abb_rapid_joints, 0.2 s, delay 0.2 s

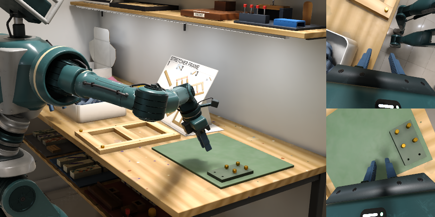R joints 63 78 -74 110 -120 69 60, 470 -426 879, 38 -17 -91, -40 -92 0, 26. L joints 11 88 -24 125 -77 66 -60, 322 293 889, 0 -42 -91, -100 -1 0, 50. Torso joints 370. Base. Camera -669 -1429 1445, 66 70 -28, 73 -68 1
T_ROB_R: MoveAbsJ [62.7,78.0,-73.6,109.5,-120.2,68.9,60.5], vmax, fine, tool0;
T_ROB_R: g_MoveTo 25.6;
T_ROB_L: MoveAbsJ [10.9,88.3,-23.9,124.9,-77.4,66.5,-59.7], vmax, fine, tool0;
T_ROB_L: g_MoveTo 49.8;
Set_torso [370.2];
Set_base [0.0,0.0,0.0];

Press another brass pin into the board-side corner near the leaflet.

T_ROB_R: MoveAbsJ [62.4,80.1,-73.9,98.2,-117.8,65.9,59.7], vmax, fine, tool0;
T_ROB_L: MoveAbsJ [11.0,88.3,-23.9,124.9,-77.3,66.5,-59.7], vmax, fine, tool0;
Set_base [0.1,0.0,0.0];
